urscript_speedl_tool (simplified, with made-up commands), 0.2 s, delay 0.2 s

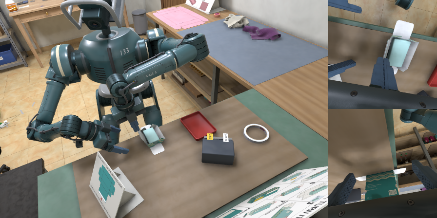R -232 647 558, 61 74 27, -41 0 91, 110. L -163 592 569, 10 99 4, 91 -11 40, 0. Base. Camera 693, -6 66 75, 100 9 0

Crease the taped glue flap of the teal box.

right: speedl(in_tool([0.000, 0.000, 0.000, 0.00, 0.00, 0.00]), a=5)
right: rq_move(0)
left: speedl(in_tool([-0.002, -0.002, -0.003, 0.13, 0.01, 0.00]), a=5)
left: rq_move(255)
set_base([0.000, 0.000, 0.00])
